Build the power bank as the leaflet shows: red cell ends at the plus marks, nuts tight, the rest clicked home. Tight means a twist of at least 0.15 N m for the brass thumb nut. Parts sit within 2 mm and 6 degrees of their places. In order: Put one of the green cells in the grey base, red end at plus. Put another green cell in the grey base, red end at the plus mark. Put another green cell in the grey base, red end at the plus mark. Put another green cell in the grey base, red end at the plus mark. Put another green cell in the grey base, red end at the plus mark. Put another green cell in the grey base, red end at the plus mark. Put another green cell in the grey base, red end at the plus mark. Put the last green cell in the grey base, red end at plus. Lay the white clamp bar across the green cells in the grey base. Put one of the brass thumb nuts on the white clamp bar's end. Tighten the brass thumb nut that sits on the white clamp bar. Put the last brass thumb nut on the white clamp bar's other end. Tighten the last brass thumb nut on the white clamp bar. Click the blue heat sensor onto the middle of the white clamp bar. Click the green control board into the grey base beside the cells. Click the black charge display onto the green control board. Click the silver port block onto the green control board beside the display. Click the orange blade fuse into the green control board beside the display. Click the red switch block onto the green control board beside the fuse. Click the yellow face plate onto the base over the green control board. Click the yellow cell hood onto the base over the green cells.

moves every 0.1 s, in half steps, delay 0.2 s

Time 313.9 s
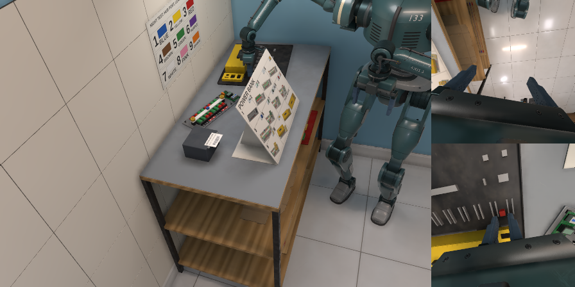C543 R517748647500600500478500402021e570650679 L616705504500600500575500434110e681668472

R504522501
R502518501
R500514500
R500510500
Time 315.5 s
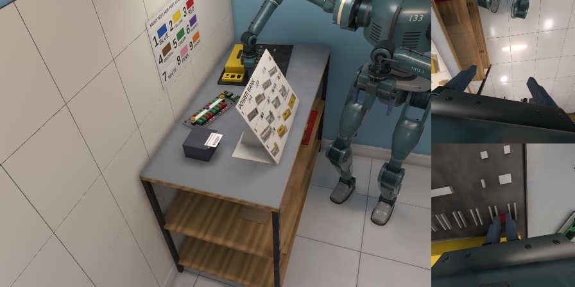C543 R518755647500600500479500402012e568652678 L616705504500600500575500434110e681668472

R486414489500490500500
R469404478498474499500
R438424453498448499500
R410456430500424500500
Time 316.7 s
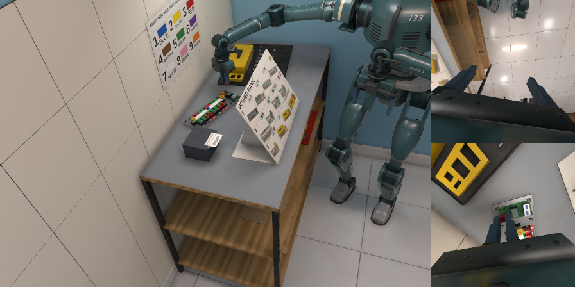C543 R485744621501600500573499432012e551681654 L615705504500600500575500434110e681668472

R500502500
hold
hold
R499506502
R499510502502500501500
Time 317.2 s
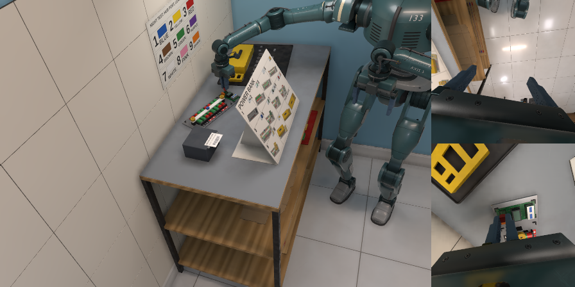C543 R484748621500600500574500433012e551681654 L616705504500600500575500434110e681668472

R500514500
R500514500
R500512500
R500508500
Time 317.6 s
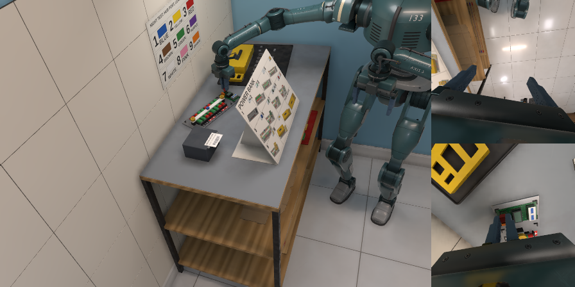C543 R484750621499600500574501433012e551682653 L616705504500600500575500434110e681668472

R500506500
R500506500
R500506500
R500506500
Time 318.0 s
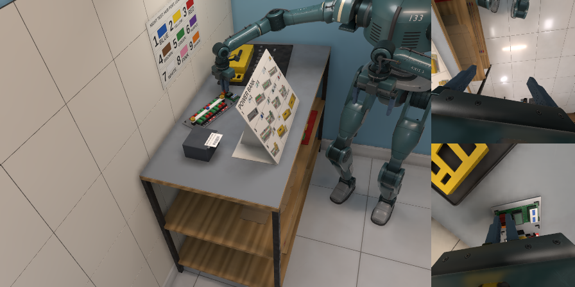C543 R484752621499600500574501433012e551683653 L616705504500600500575500434110e681668472

R500508500
R500508500
R499508502
hold
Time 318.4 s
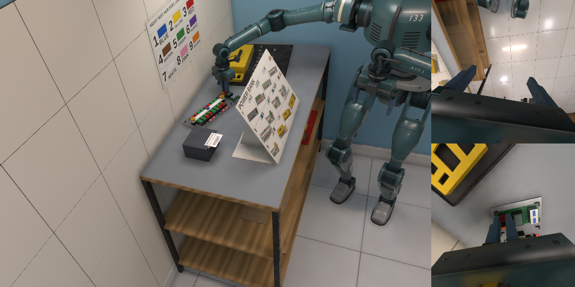C543 R484752621499600500574501433012e551683653 L616705504500600500575500434110e681668472

hold
R499504502
R499502502501500498514
R499502502500500500504
hold
R500498500
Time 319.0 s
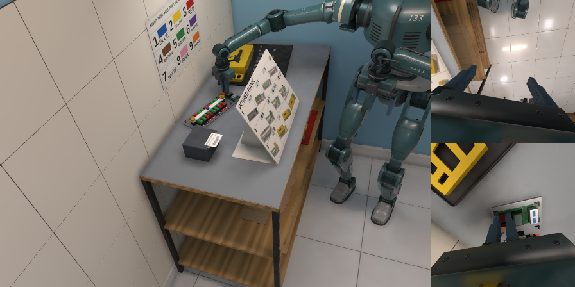C543 R484753621500600500574500433020e551684652 L616705504500600500575500434110e681668472

R500494500
R500476500
R502454501500502500500
R507430511500516500500
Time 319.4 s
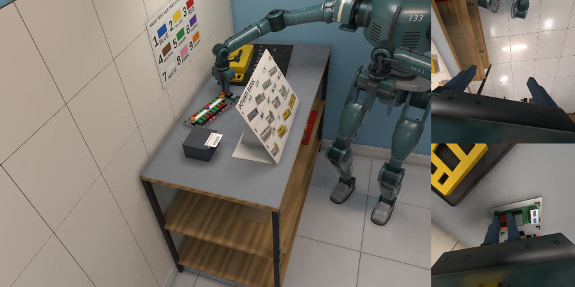C543 R484752621499600500574501433016e551683653 L616705504500600500575500434110e681668472

R514420524500536500500
R528438548500562500500
R542466570498580499540
R549492583498588499540
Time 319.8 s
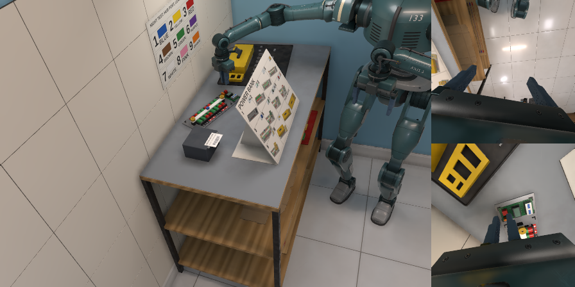C543 R486737625499600500561501420016e554674662 L616705504500600500575500434110e681668472

R549512586498588499540
R543522581500580500534e537438540
R533524570500568500500
R521532548498544499500
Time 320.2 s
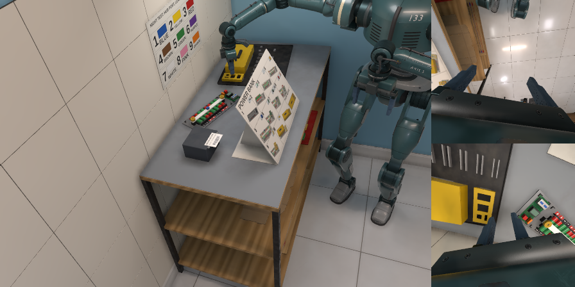C543 R496737642500600500501500400044e563659673 L616705504500600500575500434110e681669472

R511536527498524499500
R505526509
hold
R500500500
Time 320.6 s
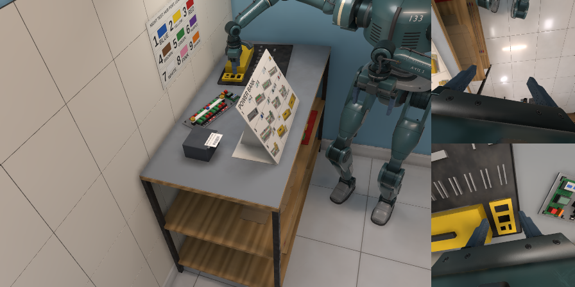C543 R501743651500600500473500404064e564657675 L616705504500600500575500434110e681669472

hold
hold
R498510499
R498520499502500501500
R499528502
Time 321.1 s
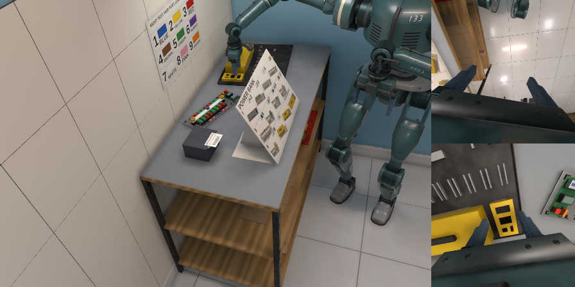C543 R501744651500600500473500404064e564657675 L616705504500600500575500434110e681669472

R499532502
R500530500
R500524500
R500518500
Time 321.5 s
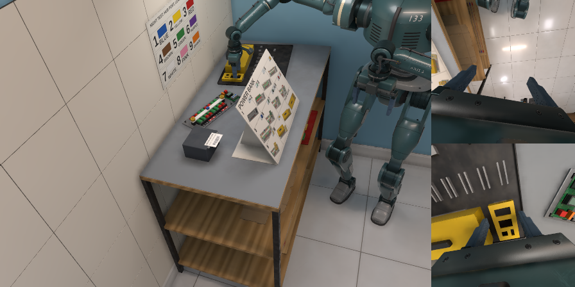C543 R500750651500600500473500404064e563660674 L616705504500600500575500434110e681669472

R500512500
R500508500
R500508500
hold
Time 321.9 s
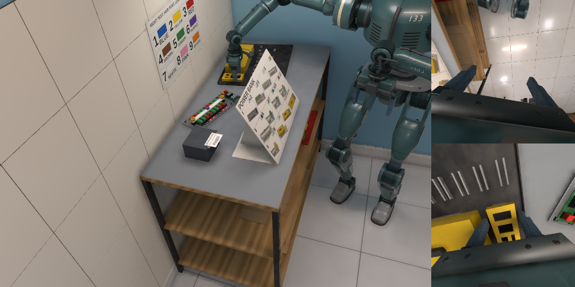C543 R500754651500600500473500404064e562661673 L616705504500600500575500434110e681669472

hold
hold
R500500500500500500485
hold
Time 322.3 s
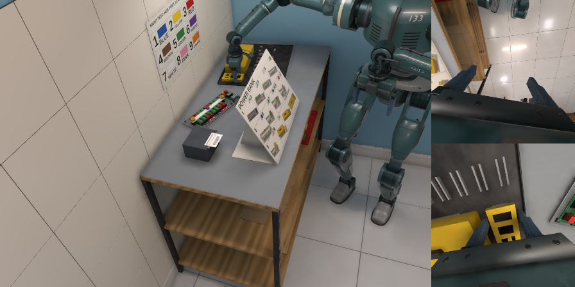C543 R500754651500600500473500404064e562662673 L616705504500600500575500434110e681669472

hold
hold
R500486500
R500462500
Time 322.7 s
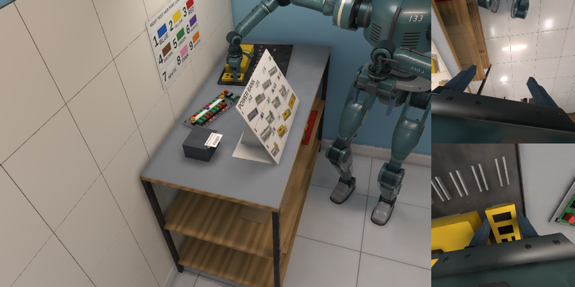C543 R500754651499600500473500404055e562662673 L616705504500600500575500434110e681669472

R496438486500504500500
R489422466500510500500
R480430432498518499500
R473454403498526499500
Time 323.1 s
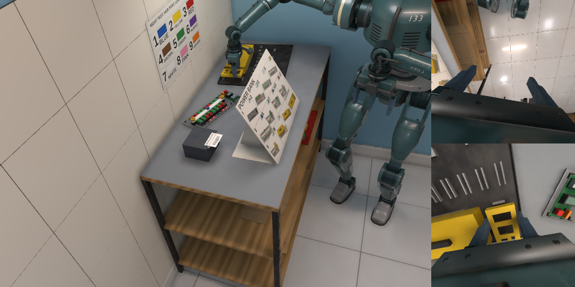C543 R499743648499600500470500405055e563658674 L616705504500600500575500434110e681669472

R473480383501534498500
R477498376500540500500
R485518382500540500500
R493538404500534500500
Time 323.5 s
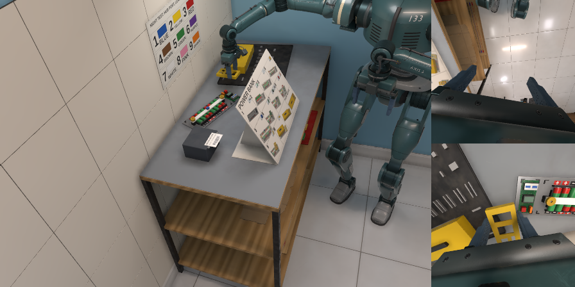C543 R494736625500600500448500415055e556671665 L615705504500600500575500434110e681669472

R497550436499524502500
R498554470499512502500e492522475
R501542493e496510489
R501520498e498504496
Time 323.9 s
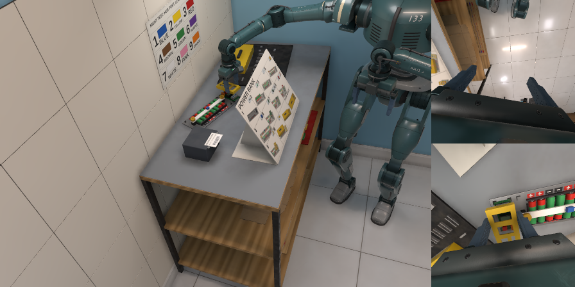C543 R493746610500600500433500426055e552681656 L615705504500600500575500434110e681668472

hold
hold
hold
R499504502
R500510503503502500500
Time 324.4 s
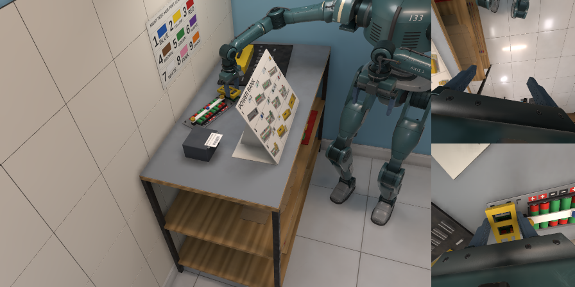C543 R493748610500600500433500426055e552682655 L616705504500600500575500434110e681668472

R502516501
R500516500
R500512500
R500508500
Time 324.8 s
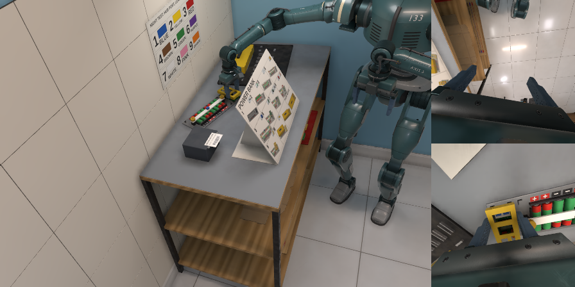C543 R493751610500600501433501426055e552683654 L616705504500600500575500434110e681668472

R500506500
R500506500
hold
hold
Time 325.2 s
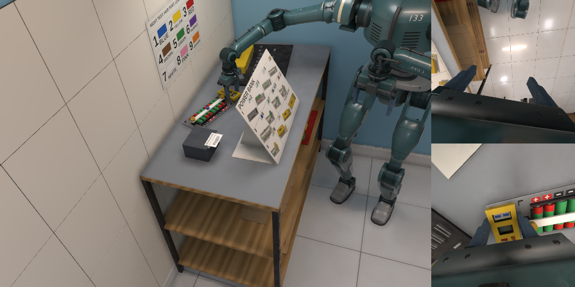C543 R493753610500600501433501426055e552683654 L616705504500600500575500434110e681668472

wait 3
R500502500
R500504500
R500506500
R500506500
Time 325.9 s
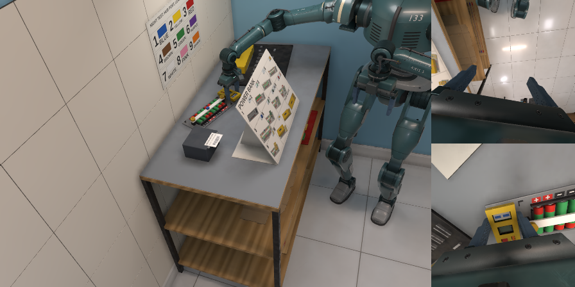C543 R493753610500600501433501426055e552684654 L616705504500600500575500434110e681668472

R500504500
R500504500
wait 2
R500504500500500500500
R500502500
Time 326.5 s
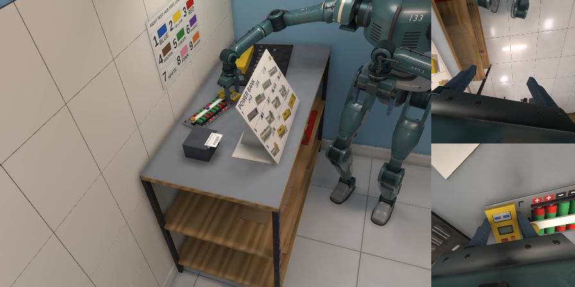C543 R493754610500600501433501426055e552684654 L616705504500600500575500434110e681668472

hold
hold
R501502498
hold
R501502498
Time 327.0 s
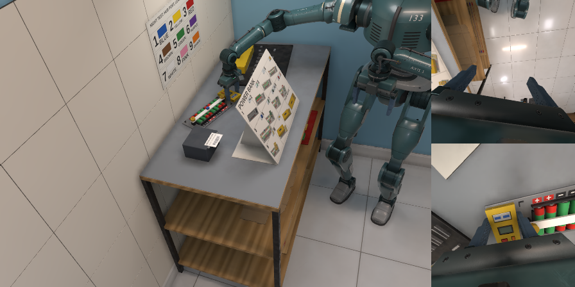C543 R493754610500600501432500426055e552684654 L616705504500600500575500434110e681668472

hold
hold
R499500502
hold
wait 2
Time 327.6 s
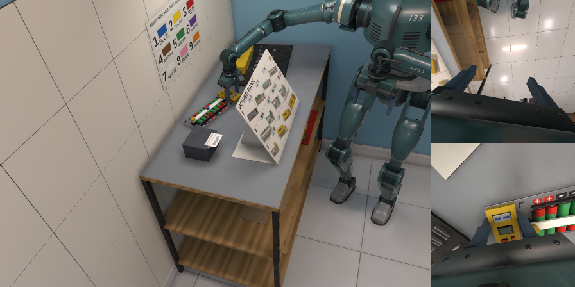C543 R493754610500600501433501426055e552684654 L616705504500600500575500434110e681668472

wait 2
R500504500
R500508500
R500508500
R500510500
hold
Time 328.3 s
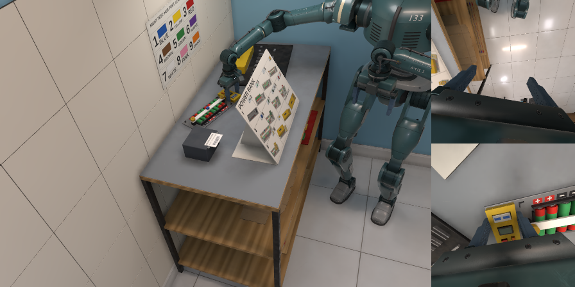C543 R493755610499600501433500426055e552684654 L616705504500600500575500434110e681668472

hold
R500506500
R500504500500500497514
R500502500500500497507
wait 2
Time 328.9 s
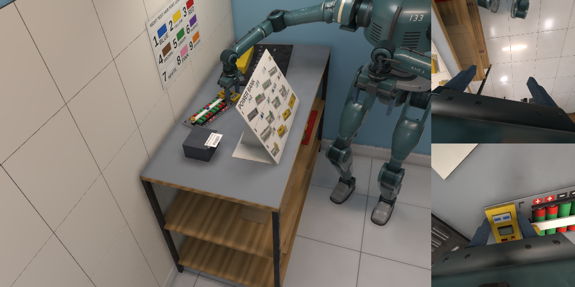C543 R493755610500600501433501426062e552685653 L616705504500600500575500434110e681668472

R500494500
R500472500
R499444504500498500500
R503422531500494500500
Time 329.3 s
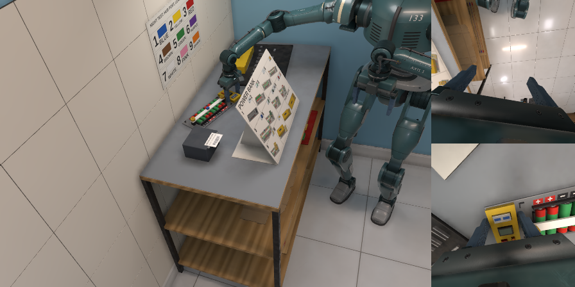C543 R493754610501600501433501426062e552684654 L616705504500600500575500434110e681668472

R507416562500490500500
R510434598500486500500
R515458625500482500526
R518476638500480500500
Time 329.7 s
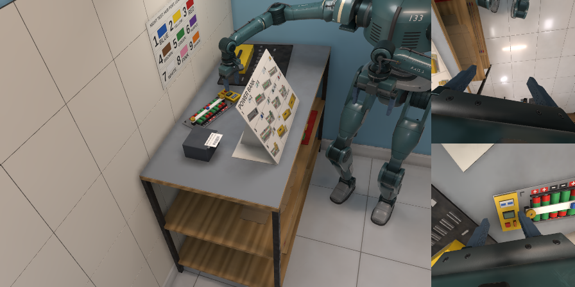C543 R494738619500600501437501423062e556673664 L616705504500600500575500434110e681668472

R521484640500482500500e548416552
R522490641500484500500
R523496640500484500500
R523500637500482500500
